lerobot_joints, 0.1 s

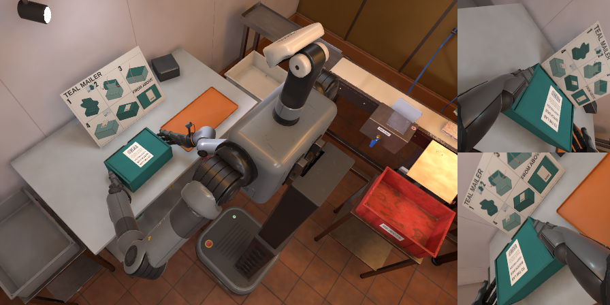R joints -6 -3 -37 78 6 -15 99, 494 101 975, 25 94 -21, 76 -33 -56, 27, tips 58 103 74, 33 142 97, 6 151 104, -22 143 98. L joints 0 57 -35 87 132 -17 23, 489 265 974, 28 -93 -22, -73 -36 59, 26, tips 58 -103 74, 33 -143 96, 6 -150 104, -22 -143 98. Torso joints 935. Base. Camera -110 472 2156, 27 -42 -87, -74 -67 9
{"right_j1.pos": -5.7, "right_j2.pos": -2.7, "right_j3.pos": -37.2, "right_j4.pos": 77.8, "right_j5.pos": 5.6, "right_j6.pos": -15.4, "right_j7.pos": 99.2, "right_grip.pos": 28, "right_thumb_x.pos": 57.8, "right_thumb_y.pos": 103.1, "right_thumb_z.pos": 73.9, "right_index_x.pos": 33.3, "right_index_y.pos": 142.3, "right_index_z.pos": 96.7, "right_middle_x.pos": 5.6, "right_middle_y.pos": 150.8, "right_middle_z.pos": 103.8, "right_ring_x.pos": -21.7, "right_ring_y.pos": 142.9, "right_ring_z.pos": 98.4, "left_j1.pos": 0.4, "left_j2.pos": 57.0, "left_j3.pos": -35.4, "left_j4.pos": 87.3, "left_j5.pos": 132.4, "left_j6.pos": -17.1, "left_j7.pos": 23.2, "left_grip.pos": 28, "left_thumb_x.pos": 58.1, "left_thumb_y.pos": -103.3, "left_thumb_z.pos": 73.7, "left_index_x.pos": 33.3, "left_index_y.pos": -142.5, "left_index_z.pos": 96.1, "left_middle_x.pos": 5.6, "left_middle_y.pos": -150.1, "left_middle_z.pos": 104.3, "left_ring_x.pos": -21.7, "left_ring_y.pos": -143.1, "left_ring_z.pos": 98.1, "t1.pos": 934.8, "forward.pos": 0.0, "left.pos": 0.0, "turn_left.pos": 0.0}

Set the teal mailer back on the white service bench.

{"right_j1.pos": -4.2, "right_j2.pos": 1.5, "right_j3.pos": -39.5, "right_j4.pos": 78.8, "right_j5.pos": 10.8, "right_j6.pos": -14.9, "right_j7.pos": 100.4, "right_grip.pos": 23, "right_thumb_x.pos": 57.6, "right_thumb_y.pos": 103.4, "right_thumb_z.pos": 74.2, "right_index_x.pos": 33.4, "right_index_y.pos": 142.0, "right_index_z.pos": 97.1, "right_middle_x.pos": 4.6, "right_middle_y.pos": 140.4, "right_middle_z.pos": 113.7, "right_ring_x.pos": -22.0, "right_ring_y.pos": 141.9, "right_ring_z.pos": 99.4, "left_j1.pos": -0.3, "left_j2.pos": 55.6, "left_j3.pos": -33.0, "left_j4.pos": 85.6, "left_j5.pos": 132.9, "left_j6.pos": -21.1, "left_j7.pos": 21.2, "left_grip.pos": 11, "left_thumb_x.pos": 57.8, "left_thumb_y.pos": -103.5, "left_thumb_z.pos": 73.7, "left_index_x.pos": 33.4, "left_index_y.pos": -142.3, "left_index_z.pos": 96.8, "left_middle_x.pos": 4.6, "left_middle_y.pos": -139.4, "left_middle_z.pos": 114.2, "left_ring_x.pos": -21.7, "left_ring_y.pos": -144.2, "left_ring_z.pos": 97.5, "t1.pos": 935.2, "forward.pos": 0.0, "left.pos": 0.0, "turn_left.pos": 0.0}
